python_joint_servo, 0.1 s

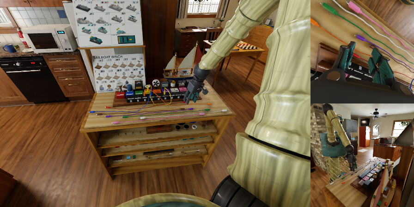R joints 155 28 -26 113 -16 -24 -16, 602 -584 94, 17 0 -98, 13 99 2, 48. Torso joints 621. Base. Head -29 39. Camera 124 -44 620, 67 -38 -64, -49 -87 0
arm.servo_j([2.713, 0.497, -0.451, 1.980, -0.272, -0.418, -0.274])
arm.gripper.move(0.048)
torso.move(0.621)
base.move(0.000, 0.000, 0.000)
head.move(-0.514, 0.689)

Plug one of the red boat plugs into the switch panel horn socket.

arm.servo_j([2.681, 0.450, -0.474, 1.999, -0.210, -0.376, -0.174])
